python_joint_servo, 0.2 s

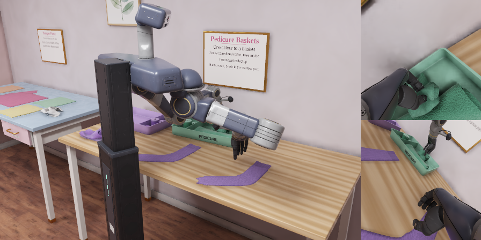R joints 55 74 -111 111 52 -42 25, 427 -99 87, 0 1 -100, 71 70 1, 35, tips 15 22 124, 21 72 125, 4 71 125, -12 71 121, -28 74 109. L joints 6 50 6 50 -8 -71 15, 676 291 73, -10 -12 -99, -91 -40 14, 5, tips 14 -34 125, 19 -54 126, 4 -54 125, -13 -48 122, -27 -49 109. Torso joints 609. Base. Camera -549 -1160 751, 51 80 -32, 84 -54 -2
right.servo_j([0.965, 1.285, -1.936, 1.942, 0.900, -0.737, 0.434])
right.gripper.move(0.035)
right.move_thumb(0.015, 0.022, 0.124)
right.move_index(0.021, 0.072, 0.125)
right.move_middle(0.004, 0.071, 0.125)
right.move_ring(-0.012, 0.071, 0.121)
right.move_little(-0.028, 0.074, 0.109)
left.servo_j([0.098, 0.876, 0.105, 0.874, -0.146, -1.236, 0.265])
left.gripper.move(0.005)
left.move_thumb(0.014, -0.034, 0.125)
left.move_index(0.019, -0.054, 0.126)
left.move_middle(0.004, -0.054, 0.125)
left.move_ring(-0.013, -0.048, 0.122)
left.move_little(-0.027, -0.049, 0.109)
torso.move(0.609)
base.move(0.000, 0.000, 0.000)

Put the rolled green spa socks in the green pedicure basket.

right.move_index(0.021, 0.073, 0.124)
right.move_middle(0.004, 0.072, 0.125)
left.servo_j([0.099, 0.874, 0.105, 0.868, -0.146, -1.229, 0.266])
left.gripper.move(0.000)
left.move_thumb(0.018, -0.060, 0.115)
left.move_index(0.019, -0.038, 0.120)
left.move_middle(0.005, -0.049, 0.123)
left.move_ring(-0.012, -0.047, 0.121)
left.move_little(-0.028, -0.050, 0.109)
